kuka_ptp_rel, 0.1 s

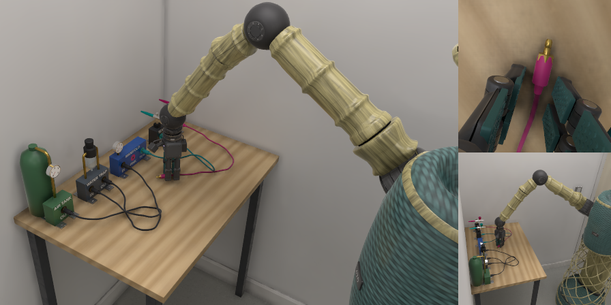R joints 127 23 -16 90 0 -34 -49, 731 -577 872, 0 1 -100, 35 -94 -1, 30. Torso joints 681. Base. Camera 478 685 1856, 4 -82 -57, -99 -11 9

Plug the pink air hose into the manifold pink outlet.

PTP_REL {A1 -0.26, A2 0.13, A3 0.09, A4 -0.21, A5 -0.01, A6 -0.01, A7 -0.05}
GRIP(30.3)
